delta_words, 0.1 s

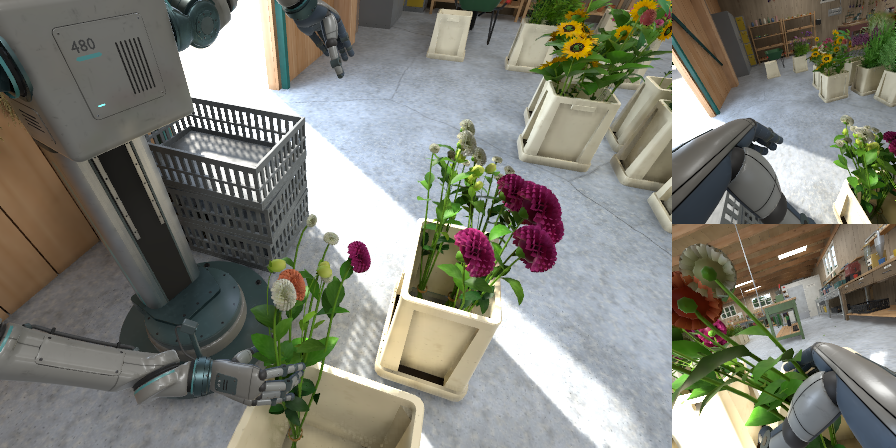R -92 652 305, 63 48 61, 76 -25 -60, 76, tips 14 4 122, 21 97 121, 3 93 123, -12 92 119, -28 104 96. L 22 228 742, 44 90 -8, -18 0 -98, 93, tips 15 10 122, 21 -103 119, 4 -105 123, -13 -106 119, -28 -102 98. Camera 1146, 2 68 73, 100 -2 0

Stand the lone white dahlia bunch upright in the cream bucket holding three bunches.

R right 5 up 32 near 4 tipaway 0 close 15t502513500i500496501m501493500r500498500l500500500 L right 0m500500500
